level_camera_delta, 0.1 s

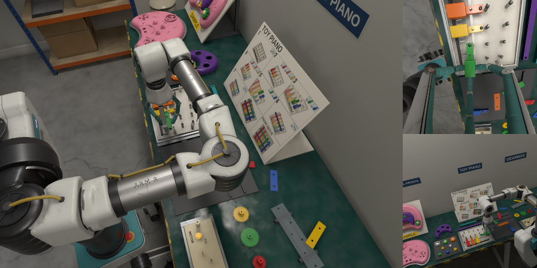R -159 742 571, 0 100 0, 93 0 -37, 29, tips 0 -21 199, 19 11 199, -17 10 199. Base. Camera 812, -4 82 58, 100 5 0

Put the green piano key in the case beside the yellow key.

R486500520500563500485t500505499i493495498m505497499 B500500500
